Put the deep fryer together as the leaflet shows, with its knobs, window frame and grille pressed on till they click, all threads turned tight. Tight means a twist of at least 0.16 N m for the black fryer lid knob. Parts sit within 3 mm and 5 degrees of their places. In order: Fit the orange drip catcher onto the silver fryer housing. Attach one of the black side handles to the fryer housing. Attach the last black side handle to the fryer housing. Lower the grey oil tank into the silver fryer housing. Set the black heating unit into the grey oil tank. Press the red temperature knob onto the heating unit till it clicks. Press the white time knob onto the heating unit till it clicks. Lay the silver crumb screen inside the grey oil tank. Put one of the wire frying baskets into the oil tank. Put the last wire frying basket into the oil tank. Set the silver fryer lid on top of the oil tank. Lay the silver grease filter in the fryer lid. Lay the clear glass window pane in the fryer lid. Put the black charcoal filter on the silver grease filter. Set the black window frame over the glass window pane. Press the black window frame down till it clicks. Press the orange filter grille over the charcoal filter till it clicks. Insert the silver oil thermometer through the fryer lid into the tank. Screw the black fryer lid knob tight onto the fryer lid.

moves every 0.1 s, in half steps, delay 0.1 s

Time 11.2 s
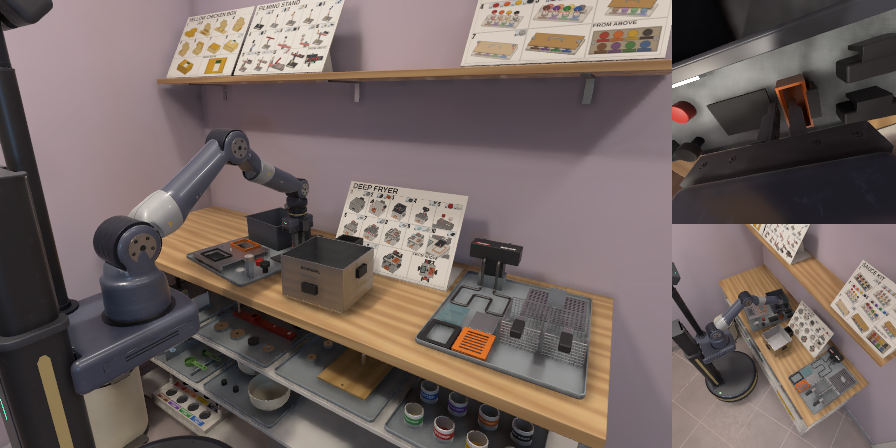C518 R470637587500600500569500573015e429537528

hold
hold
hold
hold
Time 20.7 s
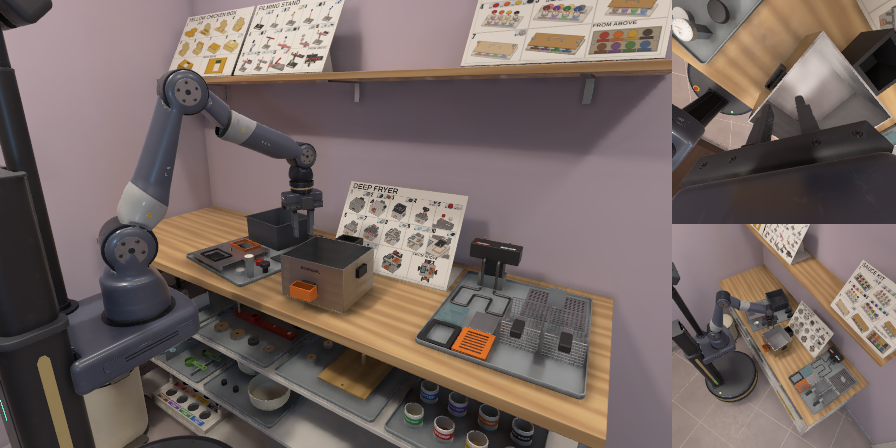C518 R480601531500600499594500535034e421504490

R499514613502550499500
R498512614500550500500
R498512614503548500500
R498512614502548499500
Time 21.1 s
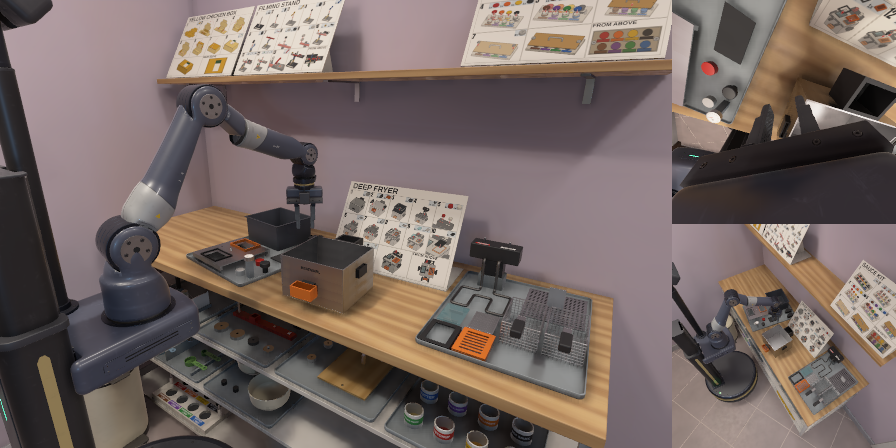C518 R480603556500600499600500497034e426513505

R498512612502550499500
R498512612502550499500
R499510613502548499500
R498512612503548500500
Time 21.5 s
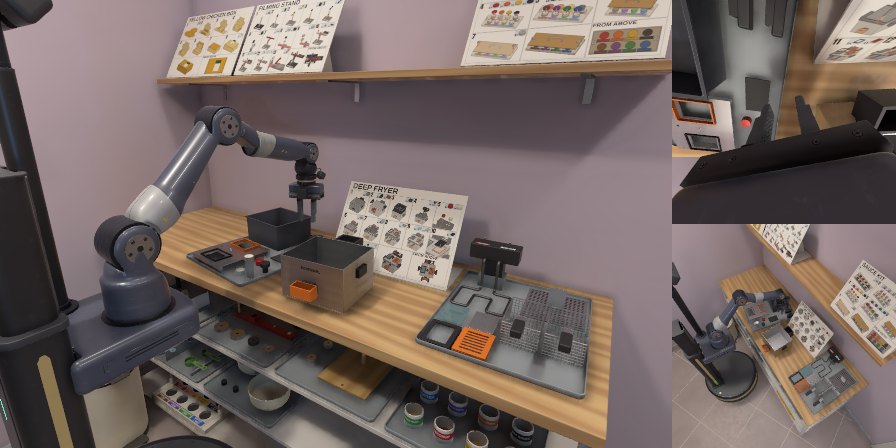C518 R480606582500600499592500461034e429529521

R499518599503544500500
R499524584502538499500
R497538561502528499500
R500556534502516499500
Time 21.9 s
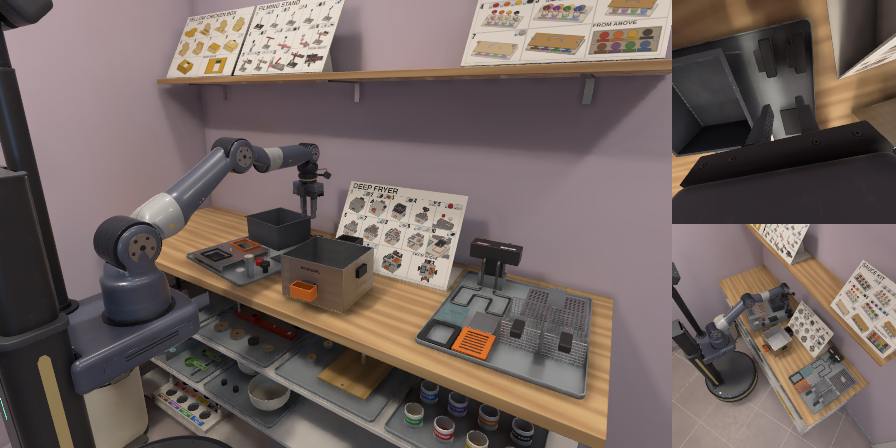C518 R479611603500600499575500434034e432551534

R502558513
R500550503
R499530498
R500510497
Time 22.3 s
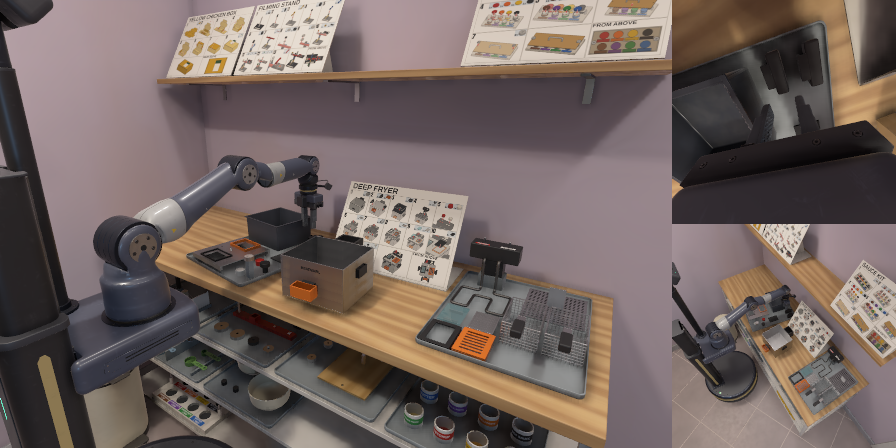C518 R479623606500600500572500431034e433557536

hold
hold
hold
hold
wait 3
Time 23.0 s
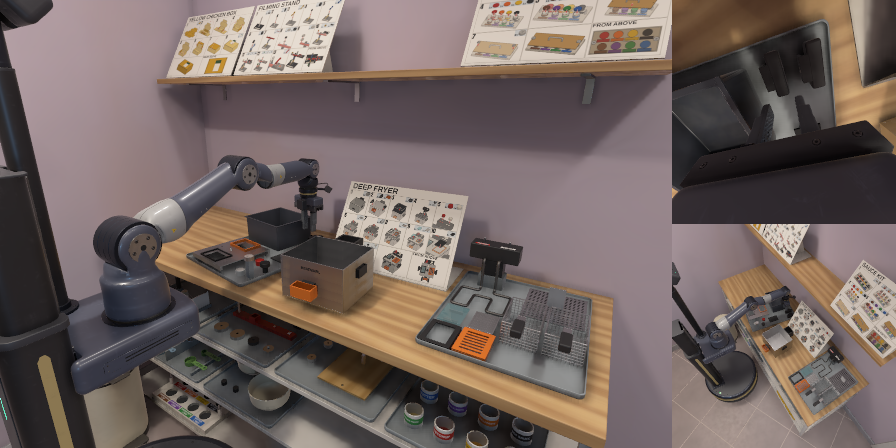C518 R479623606500600500572500431034e433557536

R500498497
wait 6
R496518498
R495538496
R495546496
R498544497
